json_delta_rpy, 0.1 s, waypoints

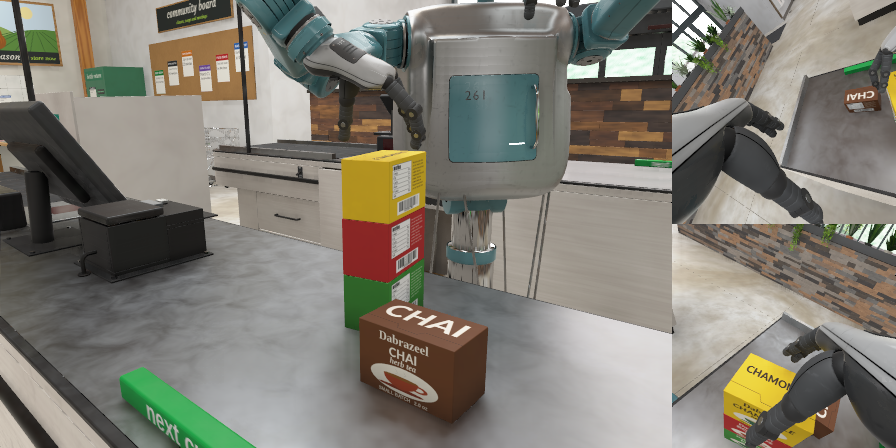R 545 -306 268, -33 23 -92, 58 81 -1, 96, tips 15 -10 124, 21 102 125, 4 104 126. L 470 -55 440, 0 0 -100, -100 0 0, 96, tips 15 12 123, 21 -106 124, 4 -106 125. Camera 1228 -390 317, -97 3 -25, 4 100 -3

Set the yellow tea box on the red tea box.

{"right": {"position": {"x": -26.3, "y": -23.5, "z": 34.3}, "rotation": {"roll": -0.8, "pitch": -1.9, "yaw": -4.5}, "thumb": {"thumb_x": 0.0, "thumb_y": -0.6, "thumb_z": 0.0}, "index": {"index_x": 0.0, "index_y": 1.3, "index_z": -1.0}, "middle": {"middle_x": 0.1, "middle_y": 0.1, "middle_z": -0.2}}, "left": {"position": {"x": -0.5, "y": -0.6, "z": 0.1}}}
